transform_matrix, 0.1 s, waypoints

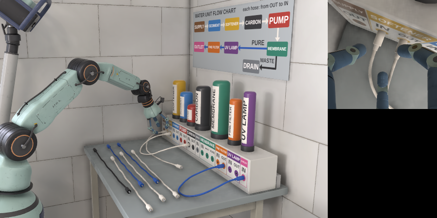R 651 293 82, 46 12 -88, -10 -98 -19, 51, tips 0 -35 147, 28 17 147, -29 17 147. Base. Camera 4 -1270 523, 39 90 -20, 92 -39 0
matrix: 0.882 -0.101 0.459 0.651 -0.176 -0.977 0.123 0.293 0.436 -0.189 -0.880 0.082; gripper: 0.051; thumb: 0.000 -0.035 0.147; index: 0.028 0.017 0.147; middle: -0.029 0.017 0.147
base: 0.000 0.000 0.000

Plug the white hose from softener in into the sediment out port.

matrix: 0.949 0.202 0.242 0.622 0.149 -0.964 0.220 0.249 0.278 -0.173 -0.945 0.104; thumb: 0.000 -0.033 0.147; index: 0.030 0.017 0.147; middle: -0.029 0.018 0.147
base: 0.000 0.000 0.001
